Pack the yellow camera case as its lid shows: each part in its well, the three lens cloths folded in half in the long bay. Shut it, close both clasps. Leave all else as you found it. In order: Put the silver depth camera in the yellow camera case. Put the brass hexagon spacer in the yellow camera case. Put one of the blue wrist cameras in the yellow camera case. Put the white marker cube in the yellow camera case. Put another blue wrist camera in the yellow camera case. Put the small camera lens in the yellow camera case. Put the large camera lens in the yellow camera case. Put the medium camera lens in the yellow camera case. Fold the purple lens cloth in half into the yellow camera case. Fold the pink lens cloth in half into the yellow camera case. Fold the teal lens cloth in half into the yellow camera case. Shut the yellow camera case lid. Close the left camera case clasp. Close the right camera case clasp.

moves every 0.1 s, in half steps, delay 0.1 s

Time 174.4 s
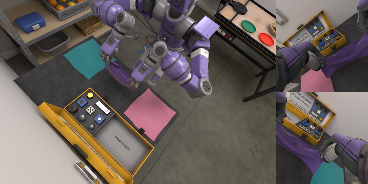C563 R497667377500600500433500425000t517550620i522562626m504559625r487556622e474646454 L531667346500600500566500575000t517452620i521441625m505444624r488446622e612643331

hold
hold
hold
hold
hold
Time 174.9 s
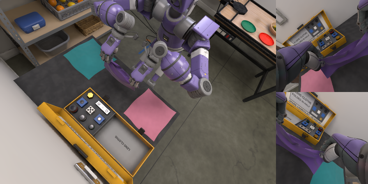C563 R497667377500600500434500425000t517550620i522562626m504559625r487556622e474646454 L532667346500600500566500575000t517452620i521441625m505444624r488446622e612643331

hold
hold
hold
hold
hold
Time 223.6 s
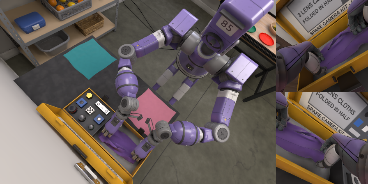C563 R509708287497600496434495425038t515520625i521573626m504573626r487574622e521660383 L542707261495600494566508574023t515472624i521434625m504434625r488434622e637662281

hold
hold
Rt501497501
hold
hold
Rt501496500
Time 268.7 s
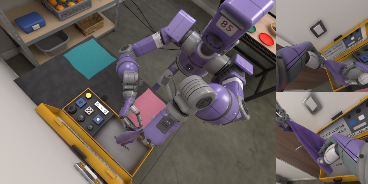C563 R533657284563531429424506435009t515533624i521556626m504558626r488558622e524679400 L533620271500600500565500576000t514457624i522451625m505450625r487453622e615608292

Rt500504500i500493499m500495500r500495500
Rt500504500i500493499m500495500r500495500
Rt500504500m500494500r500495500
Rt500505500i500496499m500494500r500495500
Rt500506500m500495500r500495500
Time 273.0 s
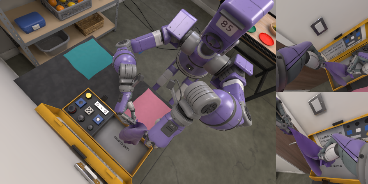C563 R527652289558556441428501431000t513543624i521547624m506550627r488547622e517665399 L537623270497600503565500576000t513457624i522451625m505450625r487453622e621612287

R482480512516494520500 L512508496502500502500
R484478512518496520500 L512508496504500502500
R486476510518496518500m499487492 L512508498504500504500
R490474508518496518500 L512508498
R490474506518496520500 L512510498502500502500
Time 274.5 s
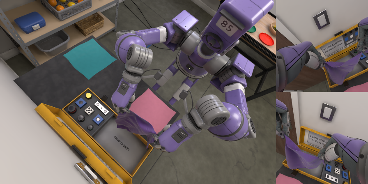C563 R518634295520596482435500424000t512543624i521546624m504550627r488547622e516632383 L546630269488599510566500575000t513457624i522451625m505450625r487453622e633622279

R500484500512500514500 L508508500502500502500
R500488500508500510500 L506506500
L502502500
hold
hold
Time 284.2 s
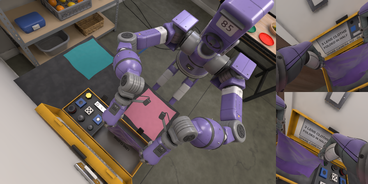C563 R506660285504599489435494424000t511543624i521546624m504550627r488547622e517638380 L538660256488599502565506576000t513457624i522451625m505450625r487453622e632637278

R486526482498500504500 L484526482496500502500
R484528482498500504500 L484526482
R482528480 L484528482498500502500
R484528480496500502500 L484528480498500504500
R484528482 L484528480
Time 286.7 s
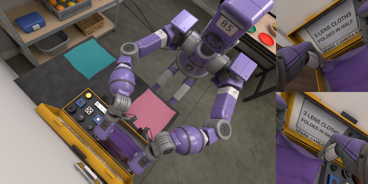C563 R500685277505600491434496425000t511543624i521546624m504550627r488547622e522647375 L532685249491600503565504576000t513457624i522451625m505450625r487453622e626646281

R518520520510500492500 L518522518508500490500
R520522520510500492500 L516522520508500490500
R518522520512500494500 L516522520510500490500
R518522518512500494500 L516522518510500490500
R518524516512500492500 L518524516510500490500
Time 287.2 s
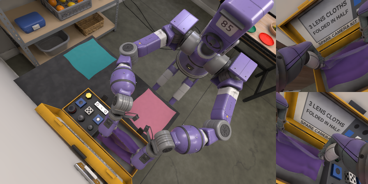C563 R505690282510600500434506425000t511543624i521546624m504550627r488547622e521649376 L537690254499599510565493576000t514456624i522451625m505450625r487453622e627648281

R516524516512500492500 L516526516508500488500
R516526518512500492500 L514526516508500488500
R516526516512498492500e502504500 L514524516510502490500
R514524516512498492500e502500498 L512522514510502490500
R514522512512500492500 L512522512510500488500
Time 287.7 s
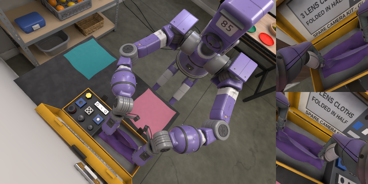C563 R510697287517598512436520426000t511543624i521546624m504550627r488547622e522651375 L542697259509598520564479574000t514456624i522450625m505449625r487453622e627650281

R512522512512500492500 L510522512508500488500
R510524510512500492500 L508524510508500490500
R508522508510500492500 L506524508508500490500
R506522508508500494500 L506522506508500492500
R504520504506498496500 L504520506506500494500
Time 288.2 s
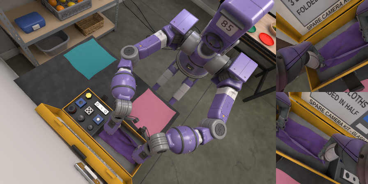C563 R513703291524595521438532429000t511543624i521546624m504550627r488547622e524652373 L544703262519594527561467572000t514456624i522450626m505449625r487453622e624652283

R502516502504500496500 L502516502
R502508500502500498500 L500508500502500498500
hold
R500500500
hold
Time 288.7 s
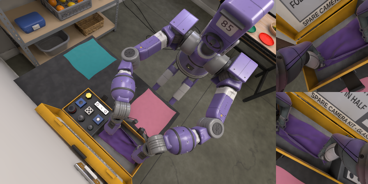C563 R513706291526594524439535429000t511543624i521546624m504550627r488547622e524653372 L545706262521593530561464571000t514456624i522450626m505449625r487453622e622653284

hold
R498496498500500502500 L500496498498500502500
R494488496498500504500 L498492496496500504500
R492480492494500504500 L496486494492500506500
R490474490492500506500 L492482494492500506500e510490494
R488470490492500508500 L492478492490500508500e510484490
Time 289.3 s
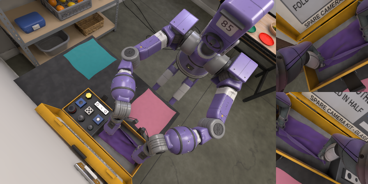C563 R512703290524595521438531428000t511543624i521546624m504550627r488547622e524652373 L544703261518595526562469572000t514456624i522450626m505449625r487453622e624652283

R488470488492500510500 L492476490490500508500e512488492
R486472484490500510500 L492476490490500510500
R484474482490500508500 L490476488490502510500
R484474482490500508500 L488476484490500510500
R484476480490500510500 L484476484490500508500
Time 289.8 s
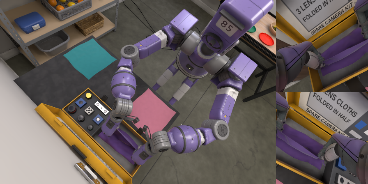C563 R508696286516598514436521426000t511543624i521546624m504550627r488547622e523650373 L541698258511598518564479574000t514456624i522450626m505449625r487453622e626650281

R484476480490500510500 L484476482490500508500
R484476482490500508500 L484476482490500508500
R482476480490500508500 L484476482488500510500
R482476480490500510500 L484476482488500510500
R482480480488500510500e498486498 L484476480490500510500
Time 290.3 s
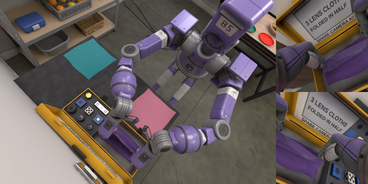C563 R503689280507600504435508425000t511543624i521546624m504550627r488547622e523647371 L536691253502600507565493575000t514456624i522451625m505449625r487453622e626647281

R482484480488500508500e500490500 L484478482490500508500
R480486480490500510500 L482480480490500508500
R482488480490500510500 L480484478490500508500
R486490482490500508500 L480484476490500510500
R490494488492500506500 L482486480490500508500
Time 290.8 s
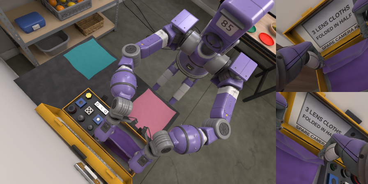C563 R498685274499600494435495425000t511543624i521546624m504550627r488547622e524645370 L531685247494600498566505575000t514456624i522451625m505450625r487453622e624646282

R500506500 L492496490494500506500
R510518512502500500500 L500508502
R514522518506500496500 L510520510500500500500
R516524520506500494500 L514526516502500498500
R518524518506500494500 L516528518504500496500
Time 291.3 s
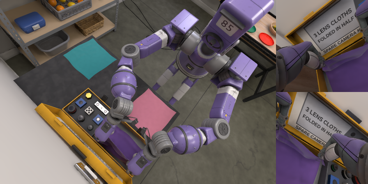C563 R499688276499600494435495425000t511543624i521546624m504550627r488547622e523648373 L531687246491599495565510575000t514456624i522451625m505450625r487453622e626648282

R518524520508500494500 L516526518
R516524520508500492500 L516524518502500498500
R516524520508500492500 L518526518502500498500
R516524520508500492500 L518526518504500498500
R518524518508500494500 L516526518504500498500e516508494
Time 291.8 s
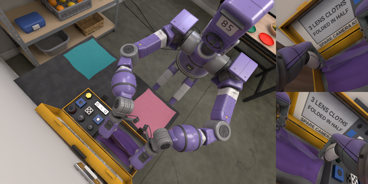C563 R504694281505600500434503425000t511543624i521546624m504550627r488547622e522650375 L535693251493600497566507575000t514456624i522451625m505450625r487453622e629651281

R518526518508500494500 L514524518e514506494
R516526520508500492500 L516526518502500498500
R516524520510500492500e498500506 L516526518504500496500
R514524518510500492500 L516526516504500496500
R512524514508500492500 L514526514504500498500
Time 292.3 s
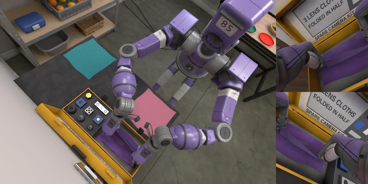C563 R509701287512599509435514425000t511543624i521546624m504550627r488547622e521653377 L540701256496600500566502575000t514456624i522451625m505449625r487453622e634654280

R512526512508500492500 L510526512502500498500
R508520510 L506522508502500498500
R504516506504500498500 L504516504
hold
L500502500
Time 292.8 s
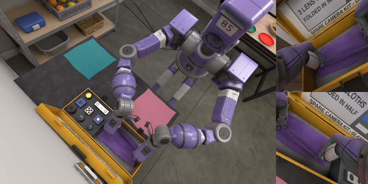C563 R511706290516598514436521426000t511543624i521546624m504550627r488547622e522655377 L542706259497600502566500575000t514456624i522451625m505449625r487453622e635657280

R500500500
hold
Ri498483491
Rt506521490i499492496m501492495r499503500 Lt504478490i498513494m500505497r500497500
Rt504503497i500504499m500504498r500507500 Lt502497497i499500498m499496499r500490501
Rt504491500i500513501m500511500r500512500 Lt501510500i498492499m499490500r500491500
Rt504488502i500513502m500511500r501508500 Lt500512501i496488500m500491500r500488500
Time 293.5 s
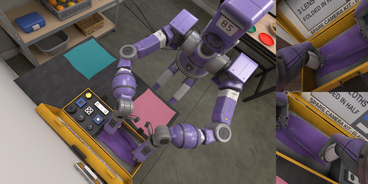C563 R511706290516598514436521426000t512543622i521551624m504555626r488554622e522655377 L542706259497600502566500575000t513458623i523447625m504444625r487445622e635657280

Rt504487502i499514501m501508499r500508500 Lt502513501i497488500m500493500r500493500
Rt501493501i500506500m500503499 Lt501506501i499493501m500497501
Rt500499500i500502500m500500499 Lt500501500i500499500
Ri500499500 Lm500501500
hold
Ri500499500
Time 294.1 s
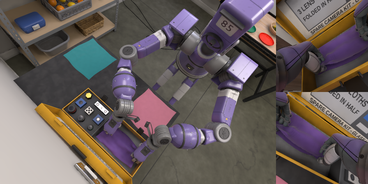C563 R511706290516598514436521426015t515532624i521562625m504562625r488562622e522655377 L542706259497600502566500575015t515468624i521438625m504439625r487439622e635657280

R500498500 L500498500
R500496500 L500496500
R500490500 L500492500
R500486500 L500486500
R500482500 L500480500
R502480502 L502478502
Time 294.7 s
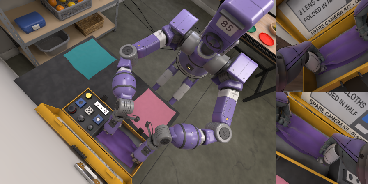C563 R512704290516598514436521426015t515532624i521561625m504562625r488562622e522653377 L542704259497600502566500575015t515468624i521438625m504439625r487438622e635656279

R502474504 L502474502
R502470504 L502472504
R502480500 L502482502
hold
hold
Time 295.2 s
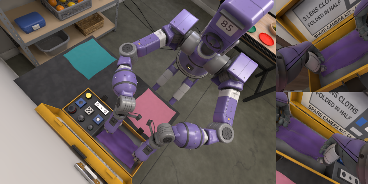C563 R512698290516598514436521426015t515532624i521561625m504562625r488562622e521651377 L542699259497600502566500575015t515468624i521438625m504439625r487438622e636654279

R500500500 L500500500
R500498502 L500498500
R502488502498500500500 L502488502
R504476502496500502500 L506476506498500500500
R506462506496500506500 L510462512498500498500
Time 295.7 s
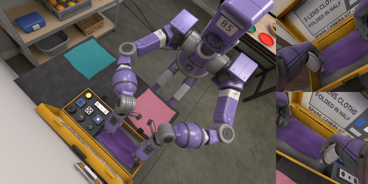C563 R512696290515598512436520426015t515532624i521561625m504562625r488562622e520651378 L543696260497600502566501575015t515468624i521438625m504439625r487438622e636653278

R510454512494500508500t500497500i500503500m500503500r500503500 L512452516t500503500i500497500m500497500r500496500e506472492
R520456520492500508500t500491500i500509500m500508500r500509500 L520454524498500498500t500509500i500491500m500491500r500491500
R530464530492500508500t500486500i500514500m500513500r500513500e482488532 L530466532t500514500i500486500m500486500r501491500
R540476538494500508500t500483500i500517500m500515500r500517500e482492538 L540478540500500498500t500517500i500483500m500486500r501488500
R546486544494500510500t500484500i500516500m500516500e484500540 L546486546500500498500t500516500i500484500m500484500r500484500
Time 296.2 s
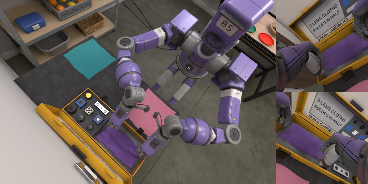C563 R518686296508600506434509425041t515519624i521575626m504574625r488575622e516648386 L549686267498600500566501575041t515481625i521425625m504426625r488428622e641648276

R548494548494500508500r500511500e486506540 L548492550r500488500
R548498550494500508500e488506538 L548496548500500498500r500491499
R548504548494500506500 L548502548
R548512546496500504500 L546510548500500498500r500498500
R546522546 L546520548
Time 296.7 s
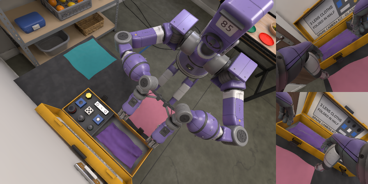C563 R531686309500600499434500425062t515509624i521585626m504585625r488586622e513650395 L562686280499600499566501576062t515492624i521415625m504415625r488414621e650649275

R544526546500500500500 L544526546e524510500
R542528544 L542530546500502500500e526510500
R542530544 L544532546
R544532544500502500500 L544532546
R544530546 L544532546
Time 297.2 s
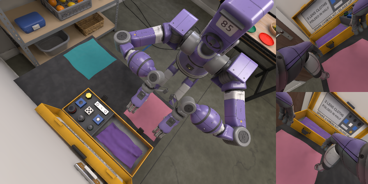C563 R542694321500600499433499425062t515509624i521585626m504585625r488586622e513655401 L574693293499600499566502575062t515492624i521415625m504415625r488414622e657654275

R540528542e502514510 L540530542500502500500
R536526538e502510508 L538526538
R530520530 L530522530
R522514522500500500500 L520514522
L510508512
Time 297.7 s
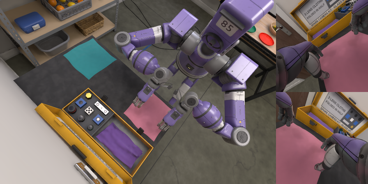C563 R551699330500600498433499426062t515509624i521585626m504585625r488586622e514658403 L582699301499600499567502574062t515492624i521415625m504415625r488414622e661657276

hold
R500500500
hold
L500502500498500500500
R500506500 L500506500
R500514500500500502500 L500512500
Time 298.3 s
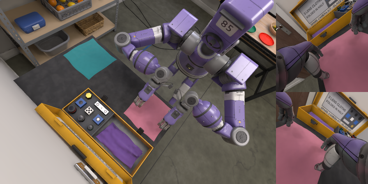C563 R552700331500600498433499426062t515509624i521585626m504585625r488586622e514660403 L583700302499600498567502574062t515492624i521415625m504415625r488414622e661659276

R500522500 L500520500
R500526500 L500528500
R500530500 L500530500
R498530500502500500500 L500530498500502500500e506506502
R500526500 L500524498
